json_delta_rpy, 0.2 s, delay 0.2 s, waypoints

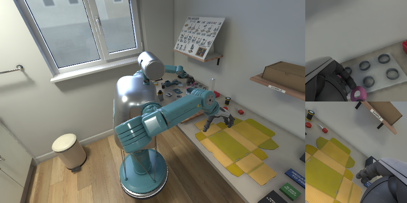R 382 -385 1042, 0 0 -100, 100 0 0, 96, tips 15 -12 123, 21 106 124, 4 106 125. L 654 399 810, 14 -26 -95, -88 -48 0, 12, tips 18 -27 106, 17 -65 108, 7 -44 66. Base. Camera 20 -790 1541, 15 81 -57, 97 -24 -9

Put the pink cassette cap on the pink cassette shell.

{"right": {"position": {"x": -0.1, "y": 0.6, "z": 0.7}}, "left": {"position": {"x": 57.1, "y": 63.8, "z": 12.5}, "rotation": {"roll": 0.4, "pitch": -0.2, "yaw": 13.6}, "grip": 0.00, "thumb": {"thumb_x": 0.0, "thumb_y": -3.0, "thumb_z": -1.0}, "index": {"index_x": 0.4, "index_y": 3.8, "index_z": -1.3}, "middle": {"middle_x": 0.0, "middle_y": -0.3, "middle_z": -0.7}}, "base": {"forward": -0.2, "left": 0.1, "turn_left": 0.0}}
